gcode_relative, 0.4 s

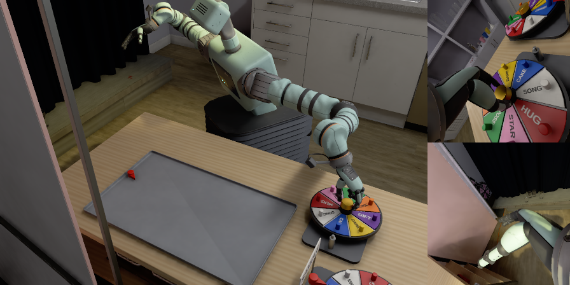R 470 -287 211, 61 68 -42, 58 -74 -34, 81, tips 13 -10 103, 18 89 104, 3 90 105. L 160 778 73, -1 -1 -100, 29 -96 1, 19, tips 13 -18 105, 12 -62 106, 6 -37 62. Base. Camera 824 1358 881, -33 -74 -59, -91 42 -2

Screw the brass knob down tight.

T2 G91 G1 X0.0 Y0.0 Z0.0 A0.1 B-0.1 C9.1 S2.1
T2 M100 (thumb) 1.2 -7.6 -1.8
T2 M100 (index) 2.0 8.3 -1.7
T2 M100 (middle) 0.0 0.1 -2.2
